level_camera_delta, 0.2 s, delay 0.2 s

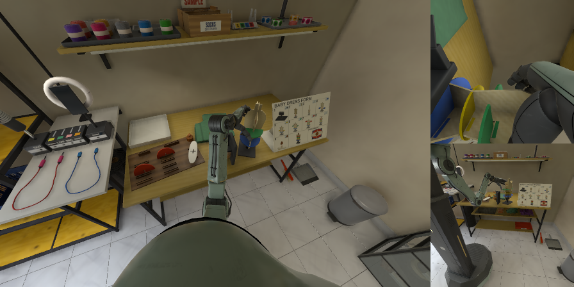R 178 509 584, 77 63 11, -2 -14 99, 115, tips 19 -31 137, 27 142 138, 5 143 139, -16 143 134. Base. Head -11 48. Camera 1543, 0 74 67, 100 0 0

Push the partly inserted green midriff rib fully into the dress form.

R514511501501499500499t500507504i500491506m500491506r500492506 B500500500
